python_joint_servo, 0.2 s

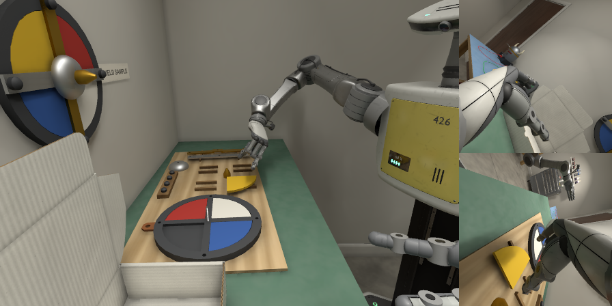R joints 96 117 -125 126 -27 28 49, 446 -369 102, 57 5 -82, -2 100 5, 71, tips 9 -10 133, 16 108 136, 7 47 80, -11 43 71. L joints 5 29 26 144 -152 59 -81, 538 296 250, 81 -59 2, -58 -81 -9, 104, tips 9 10 133, 25 -112 135, 6 -113 135, -11 -113 131. Torso joints 651. Base. Camera 747 447 452, -26 -90 -34, -96 29 -4
right.servo_j([1.668, 2.048, -2.188, 2.202, -0.479, 0.482, 0.856])
right.gripper.move(0.071)
right.move_thumb(0.009, -0.010, 0.133)
right.move_index(0.016, 0.108, 0.136)
right.move_middle(0.007, 0.047, 0.080)
right.move_ring(-0.011, 0.043, 0.071)
left.servo_j([0.087, 0.503, 0.452, 2.514, -2.648, 1.030, -1.411])
left.gripper.move(0.104)
left.move_thumb(0.009, 0.010, 0.133)
left.move_index(0.025, -0.112, 0.135)
left.move_middle(0.006, -0.113, 0.135)
left.move_ring(-0.011, -0.113, 0.131)
torso.move(0.651)
base.move(0.000, 0.000, 0.000)

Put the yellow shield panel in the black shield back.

right.servo_j([1.667, 1.977, -2.264, 2.184, -0.338, 0.417, 0.698])
right.gripper.move(0.072)
right.move_thumb(0.009, -0.010, 0.134)
right.move_index(0.016, 0.112, 0.134)
left.servo_j([0.088, 0.503, 0.451, 2.513, -2.648, 1.030, -1.411])
